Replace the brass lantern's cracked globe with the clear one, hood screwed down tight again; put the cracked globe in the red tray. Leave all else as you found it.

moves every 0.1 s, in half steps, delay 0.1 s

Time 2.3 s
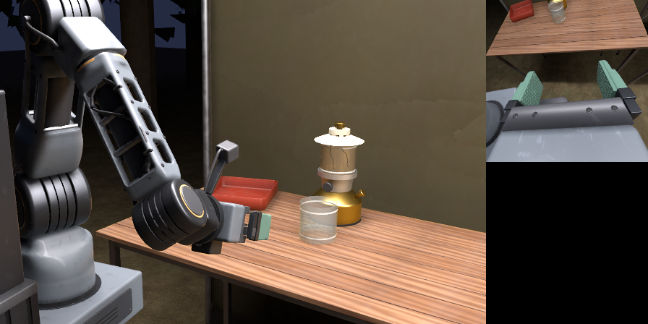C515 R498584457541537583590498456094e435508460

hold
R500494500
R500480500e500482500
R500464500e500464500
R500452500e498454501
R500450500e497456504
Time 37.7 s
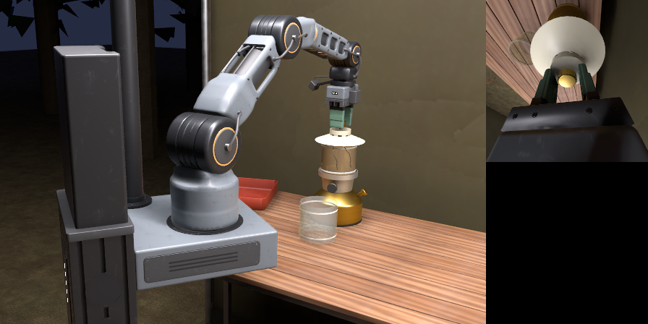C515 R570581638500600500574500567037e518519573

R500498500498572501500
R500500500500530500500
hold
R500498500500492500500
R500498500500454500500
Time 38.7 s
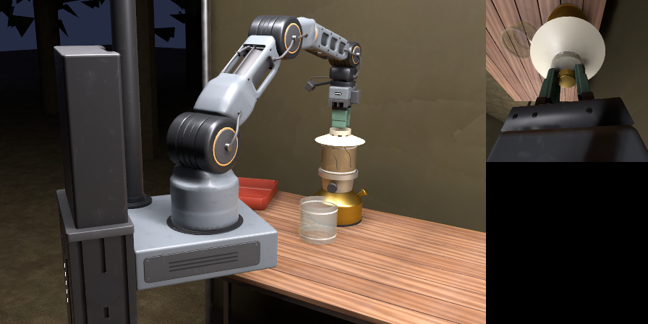C515 R570581638500600500532500595027e518519573

R500498500503384501500
R499498498503386501500
R499498498504386503500
R499498498502384504500
R500498500502384504500
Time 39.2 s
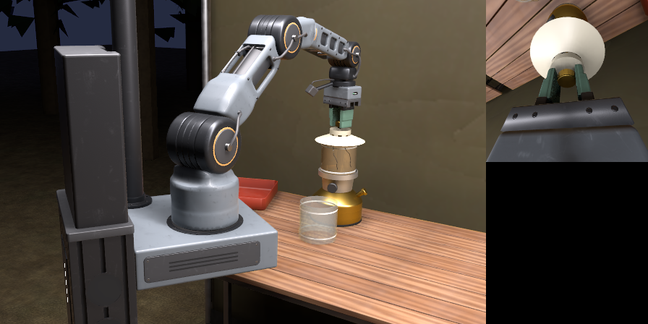C515 R570581638501600500435501576027e518519573

R500498500502384504500
R500498500502384504500
R499498498502384504500
R499498498502384504500
R500498500500384504500
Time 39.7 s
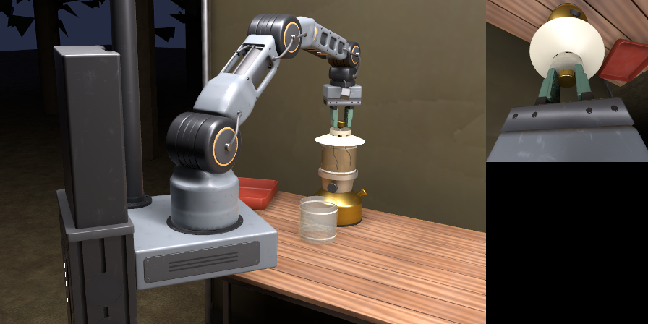C515 R570581638501600500404501471027e518518573

R500496500500384504500
R499498498500384504500
R497498499499386503500
R497498499499386503500
R499496498499384503500
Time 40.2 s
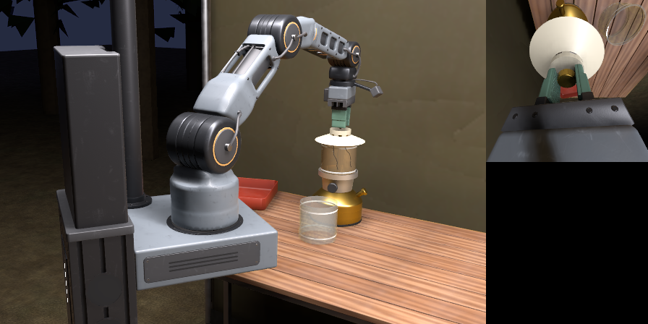C515 R570581639501600501466501406027e518518573

R502496499499392503500
R500496500500430500500
R500494500
hold
R500496500500500500500
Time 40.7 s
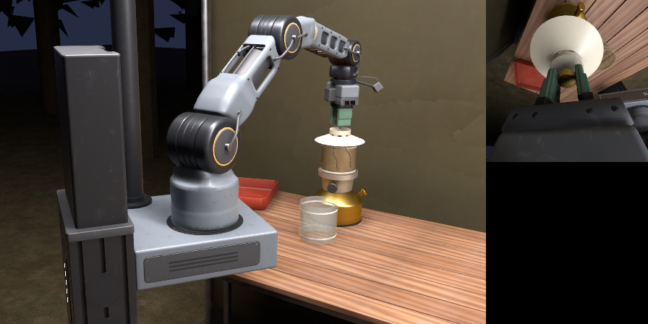C515 R570580638500600500528500404027e518519573

R500498500
hold
hold
R500480500500502500500
R505460496500504500500
R530458479500508500500
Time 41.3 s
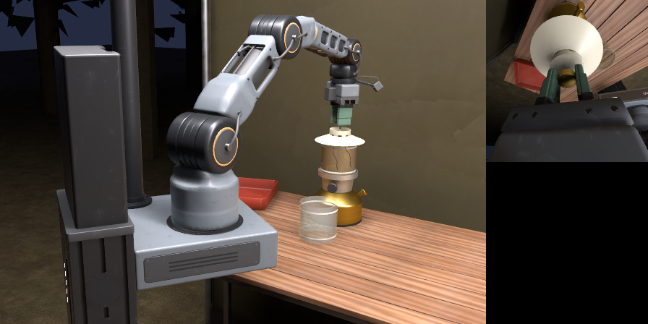C515 R570578638500600500528500404027e518518573

R560474463500512500500
R580506449500514500500
R584534444500514500500
R582554445500514500500
R576566450500512500500
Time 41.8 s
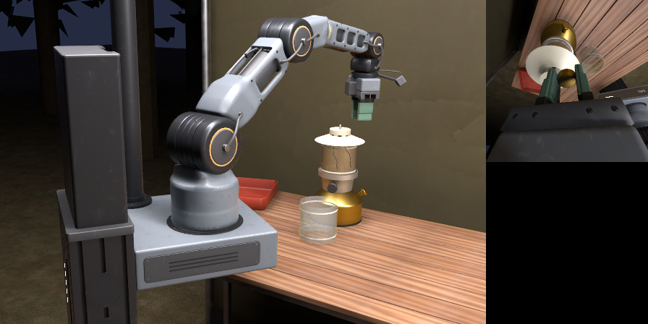C515 R584575629500600500518500402027e525521569

R566580457500512500500
R555590462500510500500
R545598469499508498500
R536604474499506498500
R528608480500506500500
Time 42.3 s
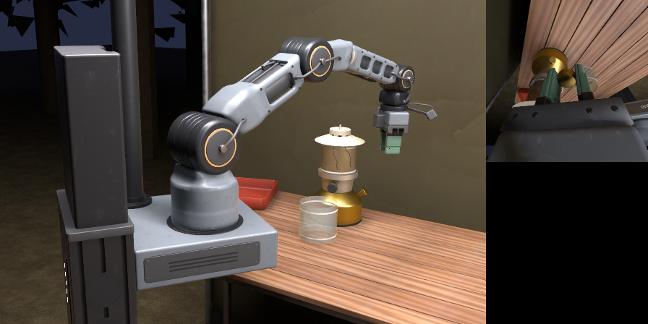C515 R601597618499600500508500400027e536532568

R521610483
R515610489
R509612491499502498500
R506610495
R505606497
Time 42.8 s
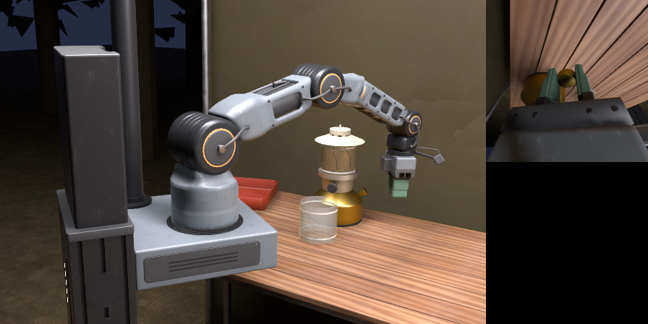C515 R606626614499600499505499400027e542547569

R501588497
R499568498
R500542500
R500526500
R500512500
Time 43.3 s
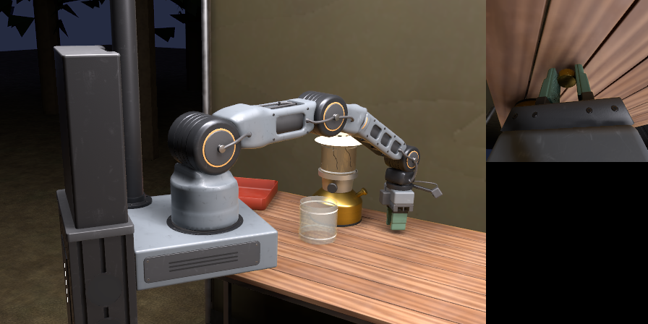C515 R607647614500600499504499400027e545562570

hold
hold
R500502500500500500518
R500500500
hold
hold
